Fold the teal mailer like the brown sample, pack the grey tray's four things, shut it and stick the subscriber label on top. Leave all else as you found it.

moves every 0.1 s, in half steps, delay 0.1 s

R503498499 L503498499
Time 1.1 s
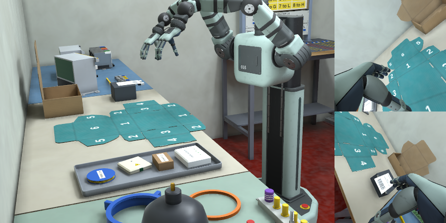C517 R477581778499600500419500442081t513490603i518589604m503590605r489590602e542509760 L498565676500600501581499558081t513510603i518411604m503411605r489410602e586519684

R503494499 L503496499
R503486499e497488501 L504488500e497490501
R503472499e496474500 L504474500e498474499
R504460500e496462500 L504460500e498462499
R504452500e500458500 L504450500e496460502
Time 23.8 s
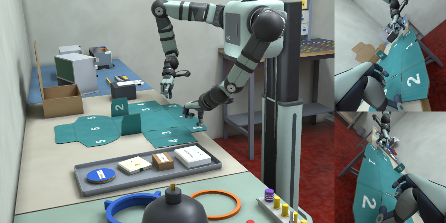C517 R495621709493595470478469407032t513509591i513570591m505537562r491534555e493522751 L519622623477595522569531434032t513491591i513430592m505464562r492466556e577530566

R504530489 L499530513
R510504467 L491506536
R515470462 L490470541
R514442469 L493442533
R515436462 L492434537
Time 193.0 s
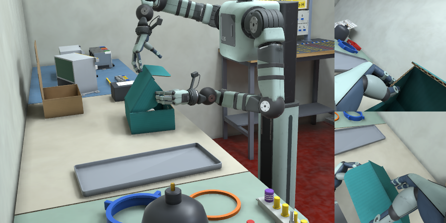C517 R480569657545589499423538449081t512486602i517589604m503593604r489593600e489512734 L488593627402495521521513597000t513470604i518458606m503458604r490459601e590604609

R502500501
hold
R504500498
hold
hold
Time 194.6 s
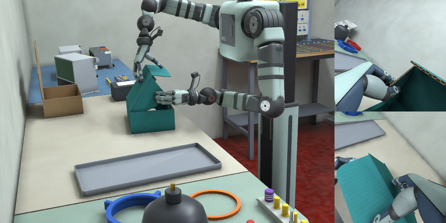C517 R480579656546589498421539452081t512486602i517591603m503593604r489593600e489513733 L488593627403495522521513597003t513472604i517456606m503456604r490458601e591604609

Ri500502498 Lt499506500i500491500m500493500r500492500
Ri500500501 Li500488499m500493501r500491501
Ri500498502 Lt500503500i500488499m500494501
Rm500499500 Lt500499500i500496499r500496501
Li500501500
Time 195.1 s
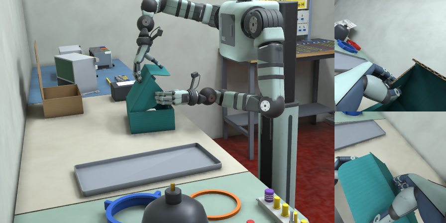C517 R480579656546589498422539452081t512486602i518594602m503594603r489593600e489513733 L488593628403496522521513597018t513477604i517444606m503448605r490448602e591604609

R503500502499500502500t501501500i500497501m500497501r500499501 L506498501500502500500t500497500
R507508504493500512500 L524494502499506495500
R511516504487500522500t500502501i500497502 L544492504496512486500t500499500
R516520505485500526500t500505502i500497501m500499500r500496501 L553490501496516484500
R516522505484500523500t499509503i500496502r500495501 L550490494496516486500
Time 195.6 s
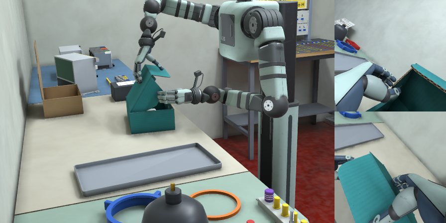C517 R480581657538592493419530450081t513486602i518592603m503592604r489592601e488514737 L492593628404500526526513596014t513474604i517447605m503448605r490447602e594602604

R516522505486500520500 L531492474498514487500
R513522505486500520500i500496502m500498501r500497500 L511496453498514487500
R511522504488500521500t500504501i500495502r500498500 L501496443499514490500e513438417
R511524504488500521500 L501496443500512493500e512432424
R511522504489500519500t501503501i499496501r500499500 L502496445500512493500e507426428
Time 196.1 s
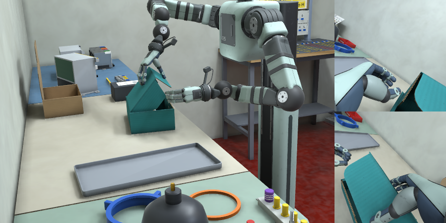C517 R483586657517597481415505448081t512492604i518589604m503590605r489587602e488520744 L499591619409513540541511590014t513474604i517447605m503448605r490447602e602587582

R509522505487500518500t501507502i499494502m500496501r500496500 L500494449498510492500e504422433
R507526504489500519500t501508502m500495501r500495500 L500496468500506493500e502450460
R506526506488500521500t500508502i500494502r500495500
R504532505484500523500
R500536504483500525500
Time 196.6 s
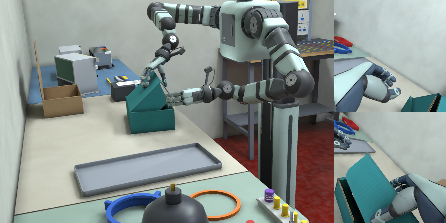C517 R484592658500595470416484448077t513495605i518585606m503586606r489581602e487528748 L499591610413518545547509588014t513474604i517447605m503448605r490447602e603576573

R499536506484500523500
R499532506488500521500
R500526507493502512500
R503520506
R507512516505500491500t497504501m500499500
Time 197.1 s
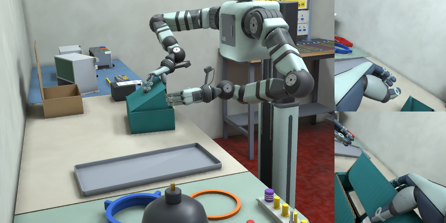C517 R484599658485591460420466451075t514497606i518584606m503585606r490581602e489540755 L499591611413518545547509588014t513474604i517447605m503448605r490447602e603576573

R508506530514498480500t497503500r500499501e497464501
R509504528517500475500r500497501e493454484
R512506511516502477500
R515508497514500480500i499498500r500498500
R519508490514500480500t500503501i499497500r500499500
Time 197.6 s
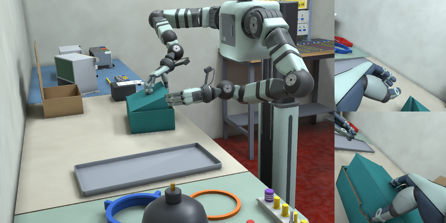C517 R486600662498595468416481449074t512499605i518584606m504587605r490583602e488533752 L499591610413518545547509588014t513474604i517447605m503448605r490447602e603576573

R518510489516500477500t501501501i500499500
R515514495518500473500t501497500i500503499m500498500r500502500
R510520499512500479500t501493498i500506498m500499500r500503500
R506520501i500507498r500504500
R503498502
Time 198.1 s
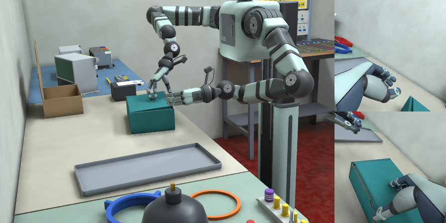C517 R490604661517597480415505448075t513496605i517580607m503587605r489584602e486529743 L499591610413517545547509588014t513474604i517447605m503448605r490447602e603576573

R501466503m500498500
R500444500e504464505
R502438501e505464503
R502456501
R502480501
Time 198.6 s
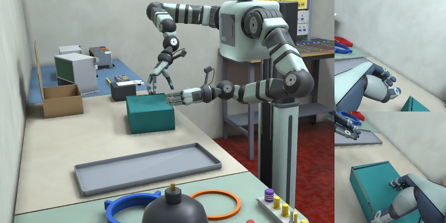C517 R490594661517596480415505448077t513494604i517582606m503585605r490586602e487522744 L499591610413518545547509588014t513474604i517447605m503448605r490447602e603576573

hold
hold
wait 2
R501498503
L502498504
R500498504 L501498505
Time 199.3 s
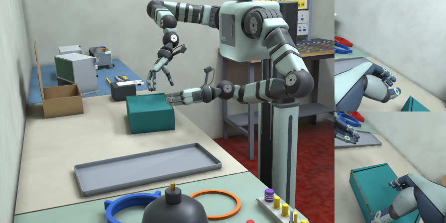C517 R490593661518596480415505448077t513493604i517582606m503585605r490586602e487521744 L499591610413518545547509588014t513474604i517447605m503448605r490447602e603576573

hold
L502498504
hold
B501501499
B506508492
B513520481
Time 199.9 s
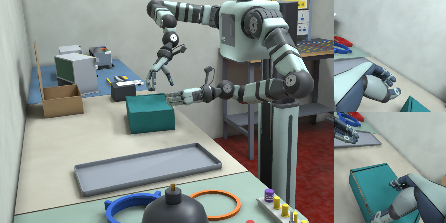C517 R490593661518596480415505448077t513493604i517582606m503585605r490586602e487521744 L499591611413518545547509588014t513474604i517447605m503448605r490447602e603576573

R500500496 B522533469
B529542461
B534548456
B535550453
B534547454
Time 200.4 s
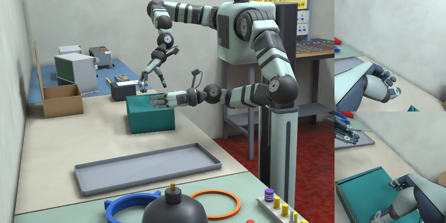C517 R479593651515597478409505460077t513493604i517582606m503585605r490586602e487521733 L481591600419518556558509581014t513474604i517447605m503448605r490447602e576576547

B530541460
B523533469
R505498507500500500500 B515522479
hold
hold
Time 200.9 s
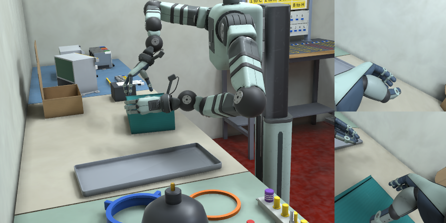C517 R468593644513597477405506471077t513493604i517582606m503585605r490586602e486521726 L464591594426518565567508573014t513474604i517447605m503448605r490447602e556577532

L505496507499500502500
hold
hold
hold
hold
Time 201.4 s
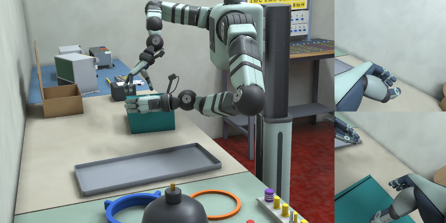C517 R469593646512597477405505470077t513493604i517582606m503585605r490586602e486521726 L465591595426517565567509573014t513474604i517447605m503448605r490447602e556576533

hold
hold
hold
hold
Lt503499500i501496501m500499500
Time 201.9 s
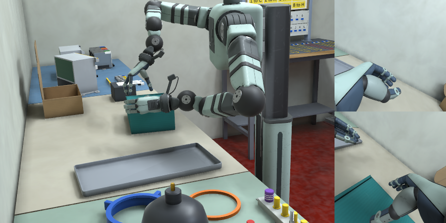C517 R468593645512597477405505470077t513493604i517582606m503585605r490586602e486521726 L465591594426517565567509574014t513474604i517447605m503448605r490447602e556576532

Lt522490498i502478501m500488503r499495501
Lt538474488i503456494m500461503r499482503
Lt540460474i504445482m500438490r497457498
Lt521452464i503455477m500442483r496440483
Lt498458466i502473480r497453481
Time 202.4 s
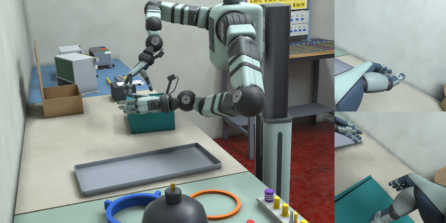C517 R468593645512597477405505470077t513493604i517582606m503585605r490586602e486521726 L464591594426517565567509574034t555447590i521399598m503401606r488419605e556576533

Lt493476479i501488489m501481485
Lt490489492i500495495m501491491r500492492
Lt494496499r500494494
R504500525499500506500t500505500i500503499m500496500r500496500 L505498503492508502500i500499499
R504500569498502515500t500509500i500499499m500492500r500493500 L511498509478524506500m500499499r500497497
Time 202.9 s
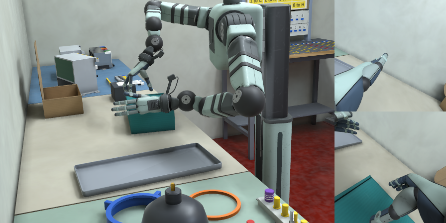C517 R468593645512597477405505470077t513494604i517582606m503585605r490586602e486521728 L465591594427517566568509573025t548413563i522380582m504372586r485380584e556575532

R497502605499504522500t500511500i500496499m500490500r500490500 L515498513465536508500t501500500
R483502613498504524500t500512500i500495498m500489500r500489500 L516500516463540508500t500500499
R474504612498502524500t500511500m500489500r500489500e601554625 L517500514463538508500
R472504608498502524500t500512500i501496499m500488500r500489500 L516500512463538508500t498499500
R480502611499502522500t500506500i501494500m500490500r500489500 L516500512463540508500t494498500
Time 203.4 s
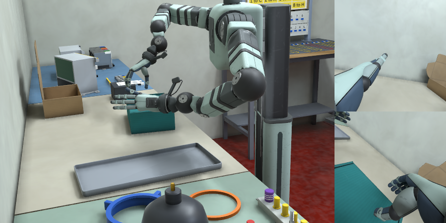C517 R464594671493597475405486473051t513509604i517575605m503570605r490571602e508531758 L469592598448535578585532542025t548413562i522380581m504371586r485378582e554558523

R489500614499502522500t500504500i500490500m500495500r500495500 L516500512463540508500t496498500
R503502615499502522500t500503500i500489500m500497500r500496500 L517498514464540507500t499500500
R515502613499502522500i500495500r500498500 L517498514464538507500t503501500
R529502609499502522500i500495500 L517498514463540508500t502501500
R541502605498504524500t500506500m500498500 L516500516464540509500t502501500
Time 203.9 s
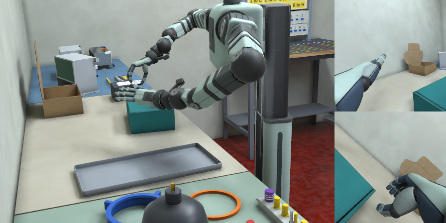C517 R463595701474593474409467475035t513516604i518564605m503562605r490563602e546537773 L473593601472559576589545497024t545412562i522380581m504371586r485378582e553546520

R553504600498504527500t499500500i500499500m500499500 L514500515464540509500
R560504595498504527500t500503500i500498500m500499500e624484489 L516500516463538508500
R552504597498504527500t500498500i500499500m500501500 L516500516463538508500
R534504605498502527500 L518500517464540507500
R516506611498502527500 L518502517464540507500
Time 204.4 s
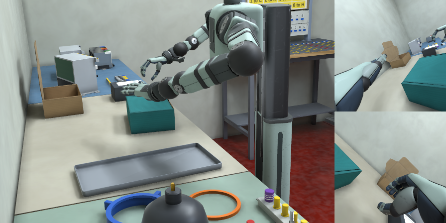C517 R475595724454585474417449479030t513518604i518561605m503561605r490562602e572535771 L477593605490578561578544456025t547413562i522380581m504371586r485378582e551545520

R510506614498502527500i500501500 L517502519463540508500e458508508
R511506613498504524500 L518502520461540507500e451504509
R513504614498504524500 L519500518461538507500e443510515
R510508603497504526500 L520502516465536508500
R503514587497504526500 L518502513471532506500
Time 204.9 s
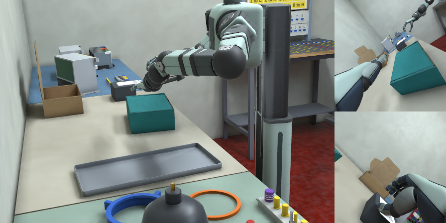C517 R478597757434570474432429482033t513517604i518562605m503562605r490562602e578539769 L482595609501595530550525417025t547413562i522380581m504371586r485378582e537548524

R496520574499504525500 L515502511472530505500
R485530549499502522500 L515502511474528506500
R471544518499502518500 L515502511475524507500
R462552499499502513500 L515502511476524505500
R467540493499502509500 L512500507482520503500
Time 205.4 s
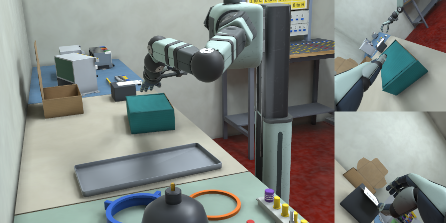C517 R474603771421556475446417484033t513517604i518562605m503562605r490562602e572555768 L486596611501600508529508404025t547413562i522380581m504371586r485378582e526549528

R483518493
hold
R504498498
hold
hold
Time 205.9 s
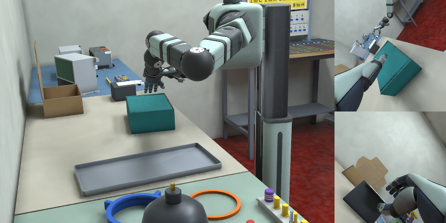C517 R470609770419553475449415485033t513517604i518562605m503562605r490562602e569563766 L487596612500600500520500402025t547413562i522380581m504371586r485378582e520548531

hold
hold
R499496497 L500500496
hold
hold
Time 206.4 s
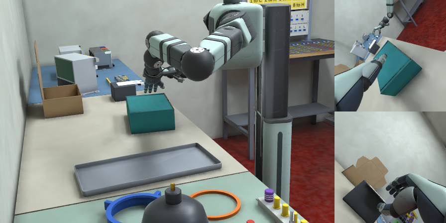C517 R469609770419553475449415485033t513517604i518562605m503562605r490562602e569563766 L487596612500600500520500402025t547413562i522380581m504371586r485378582e521548531

hold
R484502491501500503500
R468504484
R457504482
R457502482
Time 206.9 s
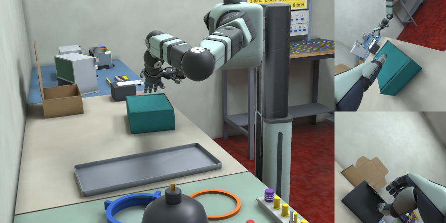C517 R465610768419552475450415485033t513517604i518562605m503562605r490562602e567565765 L487596612500600500520500402025t547413562i522380581m504371586r485378582e521548531

R458500485
R461498487
R475498490
hold
hold
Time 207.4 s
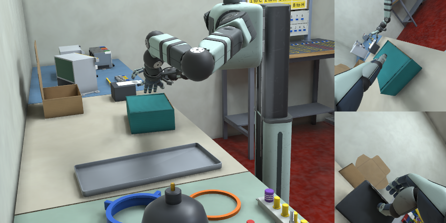C517 R455610765419553475450415485033t513517604i518562605m503562605r490562602e561569765 L486596612500600500520500402025t547413562i522380581m504371586r485378582e521548531

Rt500502500i500499500m500499500r500498500
Rt500505500i500495500m500495500r500495500
hold
Rt500504500i500495500m500495500r500495500
Rt500504500i500495500m500495500r500495500
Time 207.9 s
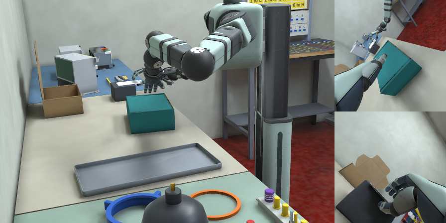C517 R455610765419553475450415485024t513521604i518558605m503558605r490558602e561569765 L487596612500600500520500402025t547413562i522380581m504371586r485378582e521548531

Rt500504500i500495500m500495500r500495500
Rt500504500i500495500m500495500r500495500
Rt500504500i500495500m500495500r500495500
Rt500504500i500495500m500495500r500495500
Rt500504500i500495500m500495500r500495500
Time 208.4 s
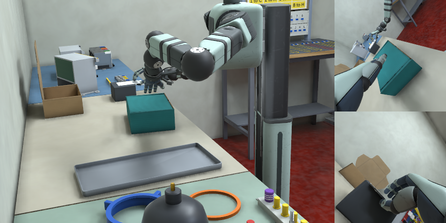C517 R455610765419553475450415485011t513527604i518550605m503550605r490550602e561569765 L487596612500600500520500402025t547413562i522380581m504371586r485378582e521548531

Rt500504500i500495500m500495500r500495500
Rt500504500i500495500m500495500r500495500
Rt499504500i500494500m500495500r500495500
Rt499505500m500496500
Rt500501499i500498499m500499499r500497500
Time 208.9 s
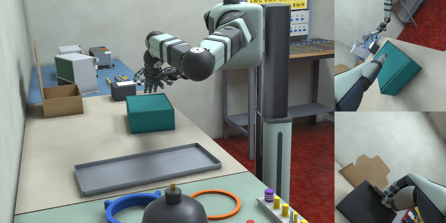C517 R455610765418552475450415485001t513531605i518544606m503544606r490543603e561569765 L487596612500600500520500402025t547413562i522380581m504371586r485378582e521548531

Rt501509497i499494498m500497498
Rt502516493i499490495m500495497r500497498
Rt502521491i499488494m501494497r501496498
hold
Ri498488495m501493497
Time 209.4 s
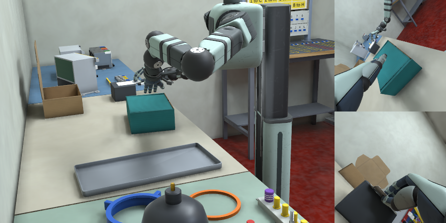C517 R455610765418552475450415485000t513534604i519543605m504544605r490542602e561569765 L486596612500600500520500402025t547413562i522380581m504371586r485378582e521548531

hold
Rt502518492
hold
R503498499
R503478499e509486508
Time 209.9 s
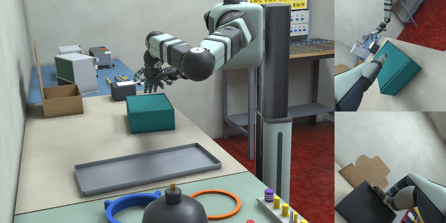C517 R455609765418552475450415484000t513534604i514542605m504543605r490542602e561569765 L487596612500600500520500402025t547413562i522380581m504371586r485378582e521548531

R503454499e512466516
R504438500e511452520
R504432500i502487494m500495497
R503422499
R500408496e509426521
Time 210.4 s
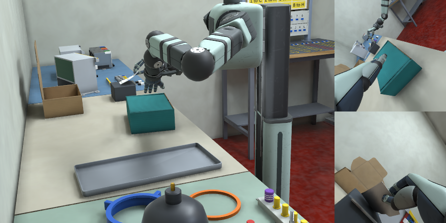C517 R456594765419553476450415485000t514535604i518542605m504542605r490539601e563556770 L487596612500600500520500402025t547413562i522380581m504371586r485378582e521548531

R503410474500496500500t500517492i498489495e518438513
R510422450502490501500e530460504
R515444430502476501500e518476501
R519470416502460501500
R519488407500454500500t500516493i500487494
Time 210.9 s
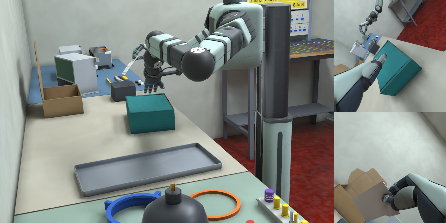C517 R457578754422553466452415478000t514535603i516543605m503542605r490539601e568546771 L487596612500600500520500402025t547413562i522380581m504371586r485378582e521548531

R517494403500456500500
R519494400500456500500
R521492396500456500500i495491496
R521494396500458500500
R520496398500460500500
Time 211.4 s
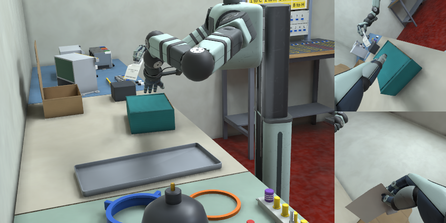C517 R462577727442553438464415461000t513535603i520542605m503544605r490539601e561542773 L486596612500600500520500402025t547413562i522380581m504371586r485378582e521548531

R517498399500458500500t502516493i499488495m501492496
R518498397500458500500
R518500397502458501500
R518500397500458500500t502516493i495491495m500492495
R518502397501458498500
